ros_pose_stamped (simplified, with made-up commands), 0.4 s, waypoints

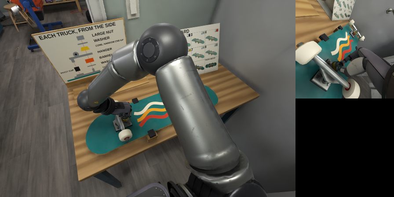R 439 -70 123, 0 0 -100, -4 -100 0, 4, tips 17 26 104, 13 49 105, 6 38 53, -9 36 48. Base. Head -25 52. Camera 118 -32 637, 56 -26 -79, -42 -91 0
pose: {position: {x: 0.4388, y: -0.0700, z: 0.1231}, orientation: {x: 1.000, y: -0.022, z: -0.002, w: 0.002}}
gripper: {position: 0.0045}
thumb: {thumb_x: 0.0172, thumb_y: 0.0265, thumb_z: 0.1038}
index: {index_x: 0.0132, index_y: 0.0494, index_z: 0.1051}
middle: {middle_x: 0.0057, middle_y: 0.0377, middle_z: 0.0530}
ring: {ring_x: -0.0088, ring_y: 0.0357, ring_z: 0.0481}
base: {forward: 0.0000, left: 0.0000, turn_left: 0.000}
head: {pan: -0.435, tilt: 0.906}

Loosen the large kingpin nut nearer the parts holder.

pose: {position: {x: 0.4400, y: -0.0707, z: 0.1235}, orientation: {x: 1.000, y: -0.017, z: -0.001, w: 0.001}}
gripper: {position: 0.0000}
thumb: {thumb_x: 0.0142, thumb_y: 0.0585, thumb_z: 0.0878}
index: {index_x: 0.0202, index_y: 0.0173, index_z: 0.0851}
middle: {middle_x: 0.0057, middle_y: 0.0379, middle_z: 0.0525}
ring: {ring_x: -0.0088, ring_y: 0.0359, ring_z: 0.0476}
base: {forward: 0.0000, left: -0.0001, turn_left: 0.000}
